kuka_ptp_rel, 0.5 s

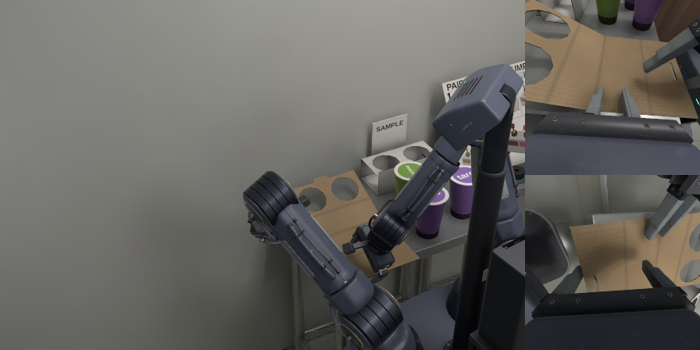R joints -58 34 2 128 -64 44 29, 314 25 17, 49 -6 -87, 86 -10 50, 108. L joints 8 36 4 106 39 52 53, 432 64 17, -8 -79 -61, -100 10 0, 32. Torso joints 389. Base. Camera -767 860 1283, 72 -37 -58, -50 -87 -6

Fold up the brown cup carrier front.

R: PTP_REL {A1 7.72, A2 -5.42, A3 3.93, A4 -6.01, A5 12.27, A6 4.44, A7 -19.03}
